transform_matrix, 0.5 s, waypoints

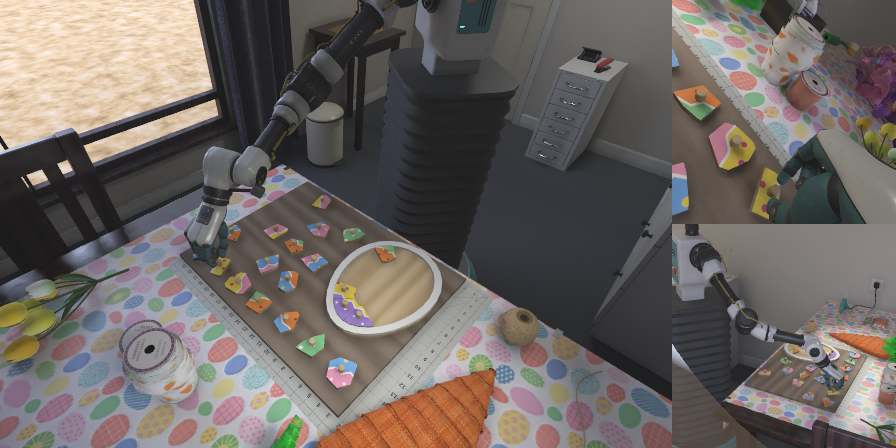R 425 -679 48, 0 0 -100, 85 -52 0, 8, tips 15 30 124, 15 63 125, 6 44 73, -10 40 65, -22 39 59. Base. Camera 1073 -476 723, -73 9 -67, 12 99 0
matrix: 0.523 0.852 0.000 0.425 0.852 -0.523 0.004 -0.679 0.003 -0.002 -1.000 0.048; gripper: 0.008; thumb: 0.015 0.030 0.124; index: 0.015 0.063 0.125; middle: 0.006 0.044 0.073; ring: -0.010 0.040 0.065; little: -0.022 0.039 0.059
base: 0.000 0.000 0.000

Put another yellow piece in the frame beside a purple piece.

matrix: 0.523 0.852 0.000 0.424 0.852 -0.523 0.003 -0.679 0.002 -0.002 -1.000 0.040; gripper: 0.000; thumb: 0.015 0.036 0.124; index: 0.016 0.053 0.126; middle: 0.006 0.044 0.075; ring: -0.010 0.040 0.066; little: -0.021 0.039 0.059
